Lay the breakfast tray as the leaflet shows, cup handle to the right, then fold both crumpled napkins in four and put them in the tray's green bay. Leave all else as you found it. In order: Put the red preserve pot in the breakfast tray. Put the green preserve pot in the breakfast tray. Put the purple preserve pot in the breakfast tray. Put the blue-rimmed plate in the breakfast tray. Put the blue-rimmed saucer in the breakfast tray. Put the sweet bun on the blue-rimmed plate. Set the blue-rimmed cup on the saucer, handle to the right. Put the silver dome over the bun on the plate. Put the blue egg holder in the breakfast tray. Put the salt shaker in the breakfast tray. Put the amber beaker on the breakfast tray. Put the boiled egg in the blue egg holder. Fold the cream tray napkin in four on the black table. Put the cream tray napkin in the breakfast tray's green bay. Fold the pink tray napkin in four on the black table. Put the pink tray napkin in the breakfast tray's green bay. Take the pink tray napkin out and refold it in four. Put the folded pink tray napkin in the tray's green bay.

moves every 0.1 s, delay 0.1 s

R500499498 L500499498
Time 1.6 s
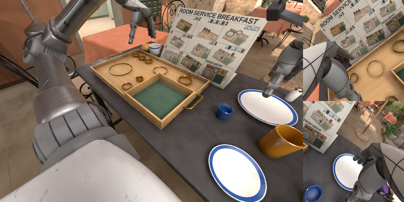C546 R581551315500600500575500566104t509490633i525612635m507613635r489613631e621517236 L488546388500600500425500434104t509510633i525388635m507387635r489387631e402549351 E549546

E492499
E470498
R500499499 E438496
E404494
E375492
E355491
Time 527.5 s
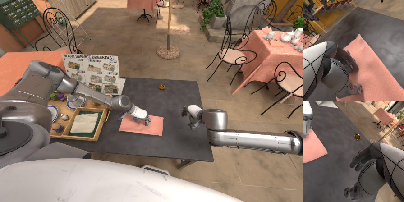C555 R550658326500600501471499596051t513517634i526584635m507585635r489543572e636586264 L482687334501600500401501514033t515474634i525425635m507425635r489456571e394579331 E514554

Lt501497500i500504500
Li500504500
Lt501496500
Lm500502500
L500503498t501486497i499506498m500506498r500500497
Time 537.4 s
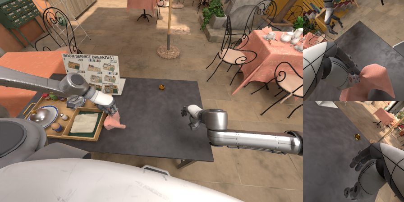C555 R550658326500600501471499596051t513517634i526584635m507585635r489543572e636586264 L437644330500600500400500508000t517457633i525443635m509444635r489454561e359537299 E514554

L477504499t502477490
L478505499t502477490
L478506500500500501500t502477490
L478506500t502477490
L479507500t502477490
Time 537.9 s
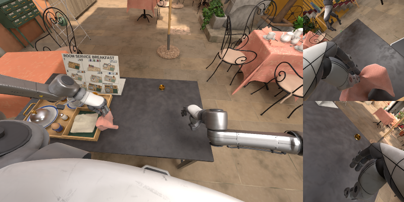C555 R550658326500600501471499596051t513517634i526584635m507585635r489543572e636586264 L425647330500600500400500508000t517457633i525443635m509444635r489454561e357537294 E514554

L479507501t502477490
L479507501t502477490
L478507501t502477490
L478508500t502477490
L479509500500500500500t502477490
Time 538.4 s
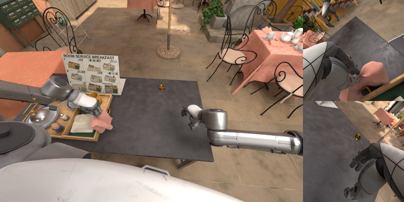C555 R550658326500600501471499596051t513517634i526584635m507585635r489543572e636586264 L414651331500600500400500508000t517457633i525443635m509444635r489454561e355537291 E514554

L480509500500500499500t502477490
L480509500t502477490
L479509500500500499500t502477490
L480510501500500498500t502477490
L480511501500500498500t502477490
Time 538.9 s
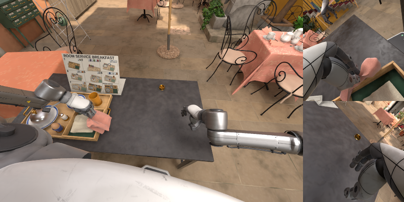C555 R550658326500600501471499596051t513517634i526584635m507585635r489543572e636586264 L403657332503600499400503509000t517457633i525443635m509444635r489454561e354540290 E514554

L480511500500500498500t502477490
L480511500500500498500t502477490
L481511500500500498500t502477490
L480511501500500498500t502477490
L480511501501500498500t502477490
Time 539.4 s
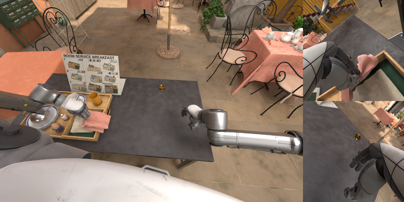C555 R550658326500600501471499596051t513517634i526584635m507585635r489543572e636586264 L394662333507600499401507509000t517457633i525443635m509444635r489454561e354545290 E514554

L480511500500500497500t502477490
L480511500500500495500t502477490
L480511501500500494500t502477490
L481512500500500495500t502477490
L483511500500500495500t502477490
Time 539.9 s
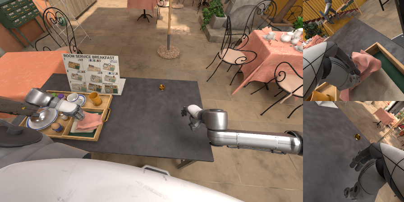C555 R550658326500600501471499596051t513517634i526584635m507585635r489543572e636586264 L383669334516599499402516509000t517457633i525443635m509444635r489454561e355553292 E514554

L484509500500500496500t502477490
L487508500500500497500t502477490
L490506500500500497500t502477490
L493504499t502477490
L494503499500500499500t502477490
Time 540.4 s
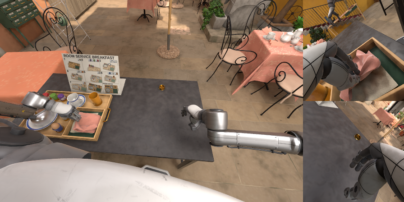C555 R550658326500600501471499596051t513517634i526584635m507585635r489543572e636586264 L376673334523597498403523508000t517457633i525443635m509444635r489454561e356561293 E514554

Lt502477490
Lt502477490
L501498499500500500500t502477490
Lt502477490
L500499499t502477490
L499499499t502477490
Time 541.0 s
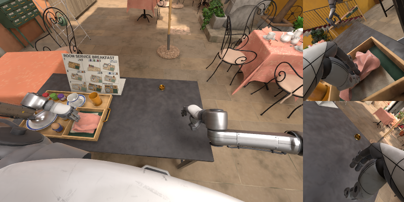C555 R550658326500600501471499596051t513517634i526584635m507585635r489543572e636586264 L375674334524597498403524508000t517457633i525443635m509444635r489454561e356563293 E514554

L498499499t502477490
L496499499t502477490
L494499500500499500500t502477490
L493498500t502477490
L494498499t502477490
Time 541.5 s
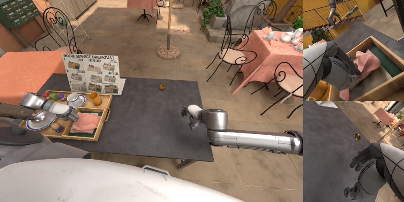C555 R550658326500600501471499596051t513517634i526584635m507585635r489543572e636586264 L373674335524597498403524508000t517457633i525443635m509444635r489454561e356564293 E514554

L495498499t502477490
L496499499499500499500t502477490
Lt502477490
L500499499500500500500t502477490
Lt502477490
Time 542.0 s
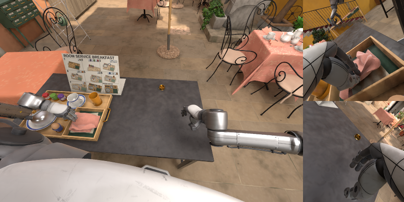C555 R550658326500600501471499596051t513517634i526584635m507585635r489543572e636586264 L371674335525597497403525507000t517457633i525443635m509444635r489454561e357565293 E514554

Lt502477490
Lt502477490
Lt502477490
Lt502478491i498511496m497510495
Lt501489495i499503498m498502497r500501503
Lt499505500i500492500m498492500r500503507
Lt498512501i500486501m499486501r500503508
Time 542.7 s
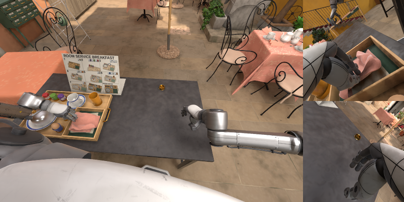C555 R550658326500600501471499596051t513517634i526584635m507585635r489543572e636586264 L371674335524597498403525508002t517457633i525440635m508439634r489456565e356565293 E514554

Lt497515501i500486500m499486501r500502507
Lt498510501i500492501m499492501r500500505
Li500498500
Lm500501500
Lt500499500
hold
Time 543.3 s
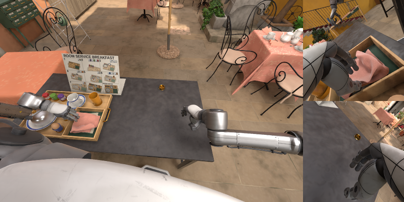C555 R550658326500600501471499596051t513517634i526584635m507585635r489543572e636586264 L371674335525597498403525508024t515470634i525429635m507429635r489457572e356565293 E514554

hold
L500496499e501499504
L499493499e501495503
L498487499
L498483499500500501500
L500480500501499503500
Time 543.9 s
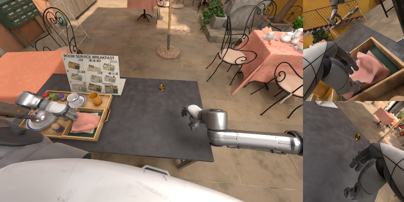C555 R550658326500600501471499596051t513517634i526584635m507585635r489543572e636586264 L370670335524597498403524507024t515469634i525429635m507429635r489457572e356561293 E514554

L503478500501497506500
L505477500500495507500
L505477500500495507500
L505479500500495507500
L504481500500496506500
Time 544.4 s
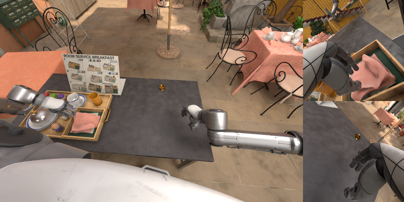C555 R550658326500600501471499596051t513517634i526584635m507585635r489543572e636586264 L371659336512599500401512500024t515469634i525429635m507429635r489457572e353546288 E514554

L503485499500497505500
L503489500500498503500
L502494499
hold
hold
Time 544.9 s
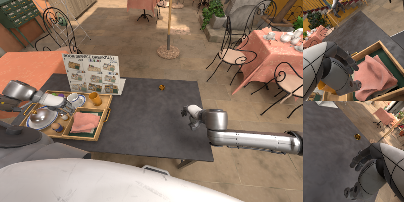C555 R550658326500600501471499596051t513517634i526584635m507585635r489543572e636586264 L372655336507600500400507497024t515469634i525429635m507429635r489457572e353540286 E514554

L503501499501500501500
L507503499501500502500
L511505499500500504500
L515507500500500505500
L519509501500500506500
L522511501500500507500
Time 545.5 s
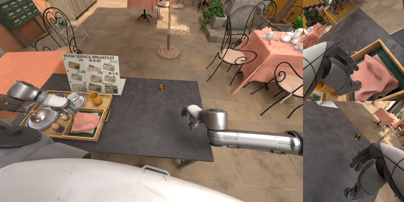C555 R550658326500600501471499596051t513517634i526584635m507585635r489543572e636586264 L376658336501600500400501497024t515469634i525429635m507429635r489457572e353541287 E514554

L522512500500500507500
L522512500500500507500
L522512500500500508500
L523513500500500508500
L522513500500500508500
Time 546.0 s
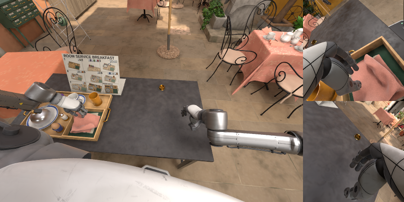C555 R550658326500600501471499596051t513517634i526584635m507585635r489543572e636586264 L388666337486599500401486497024t515469634i525429635m507429635r489457572e355544291 E514554

L522514500500500508500
L518517500500500506500
L513519499500500503500
L506518498
L502516497
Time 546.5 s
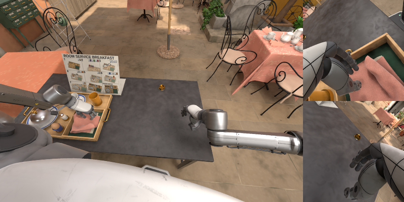C555 R550658326500600501471499596051t513517634i526584635m507585635r489543572e636586264 L395674337478598499402478497024t515469634i525429635m507429635r489457572e358550298 E514554

L501512498
L501508498
hold
L501500499
hold
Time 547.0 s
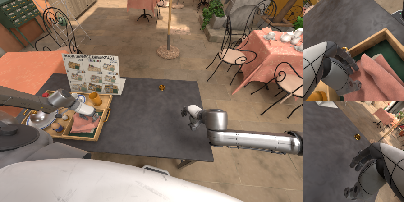C555 R550658326500600501471499596051t513517634i526584635m507585635r489543572e636586264 L395679337478598499402478497024t515469634i525429635m507429635r489457572e358553299 E514554

hold
L500499498
L500499496
L500499494
L500499492
L500498491500500501500
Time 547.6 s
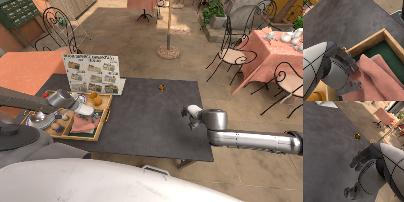C555 R550658326500600501471499596051t513517634i526584635m507585635r489543572e636586264 L395679335478598499402478497024t515469634i525429635m507429635r489457572e358553298 E514554

L499498491
L499498491
L499499491
L500499491
L500499491
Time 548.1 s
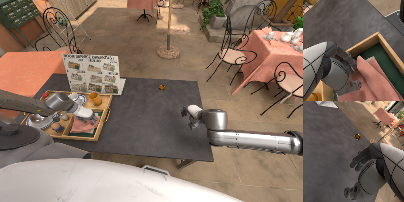C555 R550658326500600501471499596051t513517634i526584635m507585635r489543572e636586264 L394679331477597499403477497024t515469634i525429635m507429635r489457572e357551296 E514554

L499499491
L499498490
L500498490
L500497491
L499497491
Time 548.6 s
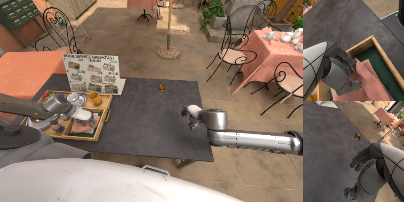C555 R550658326500600501471499596051t513517634i526584635m507585635r489543572e636586264 L394679327477597499403477497024t515469634i525429635m507429635r489457572e356550294 E514554

L499498491
L499498491
L499497491
L499496492
L499494493
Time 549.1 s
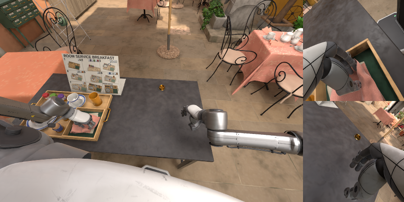C555 R550658326500600501471499596051t513517634i526584635m507585635r489543572e636586264 L393678323477597499403477497024t515469634i525429635m507429635r489457572e355549291 E514554

L499493494
L499492495
L499492496
L499491497
L499492497
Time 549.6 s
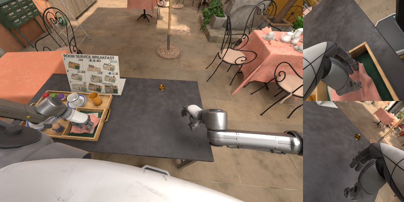C555 R550658326500600501471499596051t513517634i526584635m507585635r489543572e636586264 L392674321477597499403477497024t515469634i525429635m507429635r489457572e354545289 E514554

L499493497
L499494497
L499495498
hold
hold
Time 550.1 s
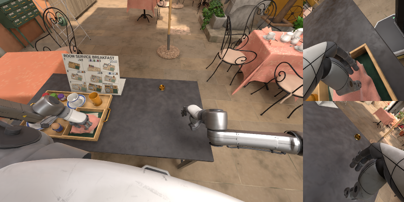C555 R550658326500600501471499596051t513517634i526584635m507585635r489543572e636586264 L391672321477597499403477497024t515469634i525429635m507429635r489457572e353543288 E514554

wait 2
L500497501501500499500
L498493503501500497500
L495489506500501495500
L494487509500502493500
L493486511500502493500
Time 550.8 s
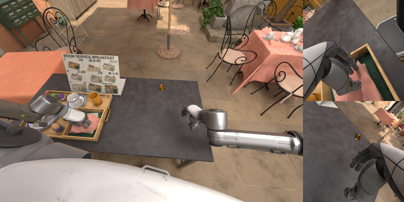C555 R550658326500600501471499596051t513517634i526584635m507585635r489543572e636586264 L390669323482598500402482498024t515469634i525429635m507429635r489457572e353542286 E514554

L493486510501502493500
L494489508501501494500
L496492505500501496500
L499495503500500498500
hold
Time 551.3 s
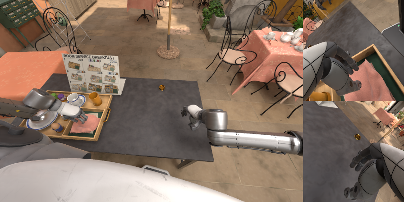C555 R550658326500600501471499596051t513517634i526584635m507585635r489543572e636586264 L388664328493600500400493500024t515469634i525429635m507429635r489457572e353541285 E514554

hold
hold
hold
L500499502500501500500
L500498506500502499500
L499498512500503499500
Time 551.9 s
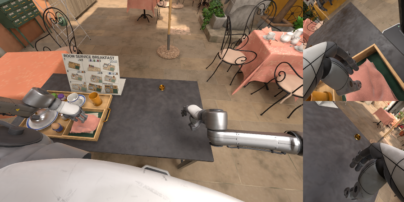C555 R550658326500600501471499596051t513517634i526584635m507585635r489543572e636586264 L388664329493600501400493501024t515469634i525429635m507429635r489457572e353541286 E514554

L498497518500504499500
L498497523500506499500e506508516
L497496527500507498500
L497496529500507498500
L497496529499507499500
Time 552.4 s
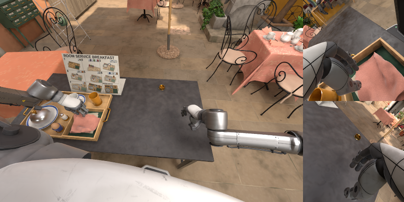C555 R550658326500600501471499596051t513517634i526584635m507585635r489543572e636586264 L386662342497600501401497512024t515469634i525429635m507429635r489457572e355546293 E514554

L497496529499507499500
L498495529500506498500
L498496525500506498500
L499496520500505499500
L499497515500504500500
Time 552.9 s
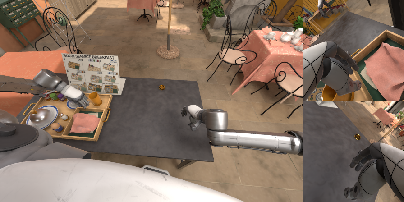C555 R550658326500600501471499596051t513517634i526584635m507585635r489543572e636586264 L385660356500600500403500523024t515469634i525429635m507429635r489457572e360553302 E514554

L499497510
L500499504
hold
hold
hold
hold
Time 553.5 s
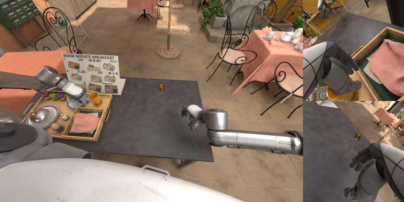C555 R550658326500600501471499596051t513517634i526584635m507585635r489543572e636586264 L384660358500600500403500524024t515469634i525429635m507429635r489457572e361554304 E514554

L502499499
L503499500 B500501500
L504498500 B499503501
L505498500500501500500 B499504501
L505499499 B499504501
L507499500 B499504501
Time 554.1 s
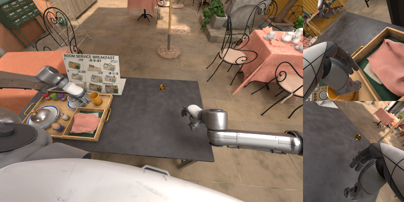C555 R550658326500600501471499596051t513517634i526584635m507585635r489543572e636586264 L386660359500600500403500525024t515469634i525429635m507429635r489457572e362554305 E514554

L509499501 B498505502
L510498501 B498506502
L510499500 B498507502
L510499500501501500500 B498508502
L512499501 B497509503
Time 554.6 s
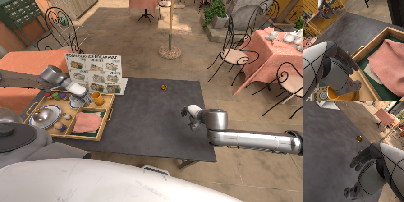C555 R550658326500600501471499596051t513517634i526584635m507585635r489543572e636586264 L391660360500600500403500526024t515469634i525429635m507429635r489457572e362554306 E514554

L513499501 B497509503
L514499501 B497510503
L515498502500501500500 B497510503
L516498502 B497511503
L516499502 B496512503
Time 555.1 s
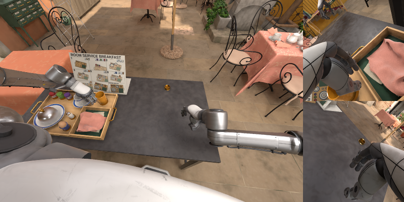C555 R550658326500600501471499596051t513517634i526584635m507585635r489543572e636586264 L397660361500600500404500527024t515469634i525429635m507429635r489457572e363555307 E514554

L517499502 B496512504
L517499502500501499500 B496513504
L519498502 B496513504
L520498502500501500500 B496514504
L520499502 B496514505
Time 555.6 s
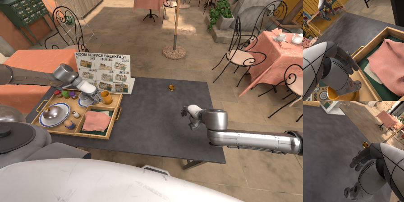C555 R550658326500600501471499596051t513517634i526584635m507585635r489543572e635586264 L406660363501600500404501528024t515469634i525429635m507429635r489457572e365556310 E514554

L520499502500501500500e509500512 B496515505
L521499502e509502512 B495515504
L522498502500501500500 B495516504
L522498502500501500500 B495516505
L522498503 B495516505
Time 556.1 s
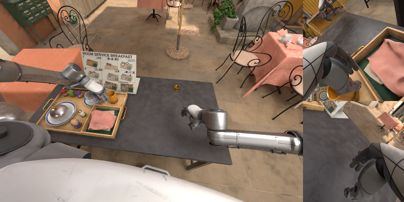C555 R550658326500600501471499596051t513517634i526584635m507585635r489543572e636586264 L417661365500600500405500530024t515469634i525429635m507429635r489457572e369556315 E514554

L523499502501501500500 B495517505
L524499502501501500500 B495517505
L524499502500501500500 B495517505
L524499502500501500500 B495517505
L525498502500502500500 B495518505
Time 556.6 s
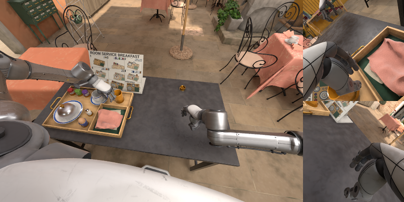C555 R550658326500600501471499596051t513517634i526584635m507585635r489543572e635586264 L428661366500600500405500531024t515469634i525429635m507429635r489457572e372557319 E514554

L525498502 B495518505
L524499502 B494518505
L524499502500501500500 B494518506
L524498501 B495517506
L525498501501501500500 B495517505
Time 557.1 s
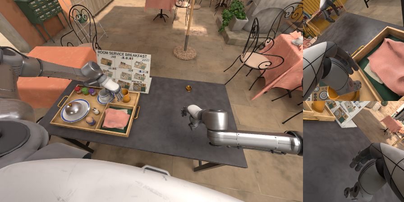C555 R550658326500600501471499596051t513517634i526584635m507585635r489543572e635586264 L440660368500600500406500534024t515469634i525429635m507429635r489457572e378559324 E514554

L525500501500501500500 B495517505
L525499502500501500500 B494518505
L524499501 B495518506
L523499501501501499500 B495518505
L523499501500502499500 B495517505
